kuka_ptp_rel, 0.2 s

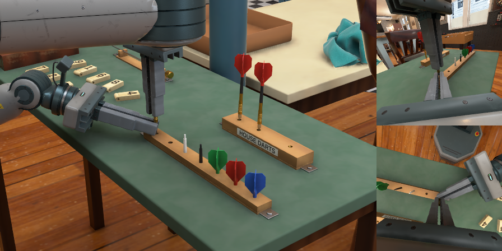R joints 88 14 -96 89 -92 84 -118, 615 5 922, 0 -1 -100, -23 97 -1, 7. L joints 5 13 -26 119 -157 43 -6, 608 11 881, 77 -59 -26, -61 -79 1, 6. Torso joints 725. Base. Camera 156 -1024 1432, 41 80 -44, 88 -47 -2

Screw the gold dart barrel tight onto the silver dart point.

R: PTP_REL {A1 -0.24, A2 0.02, A3 0.36, A4 0.05, A5 -0.32, A6 0.30, A7 21.60}
R: GRIP(4.6)
L: GRIP(0.0)
